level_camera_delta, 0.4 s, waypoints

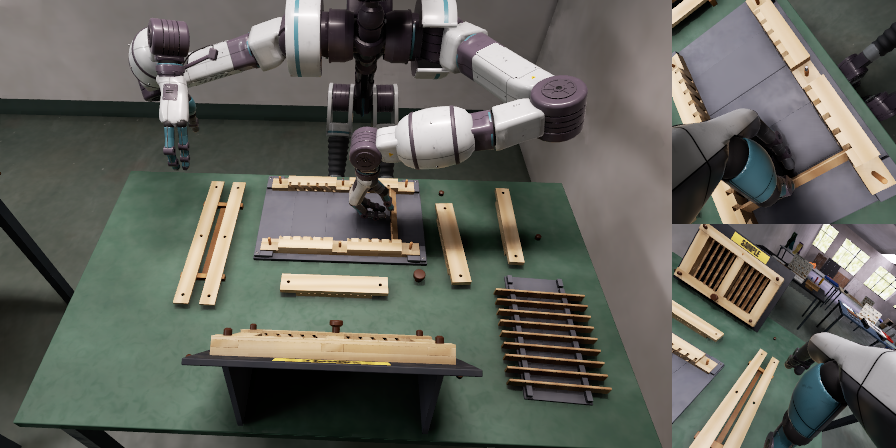R -376 776 921, -1 100 0, -3 0 -100, 119, tips 21 -14 152, 30 130 154, 6 130 155. L 138 1006 909, 68 74 -1, 74 -68 0, 8, tips 21 -44 153, 34 -73 155, 9 -72 154. Base. Camera 1055, 0 76 65, 100 0 0

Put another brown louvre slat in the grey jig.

R499500500t500500500i500500500m500500500 L509452481500515505499t501501500i499501500m500500500 B500500500
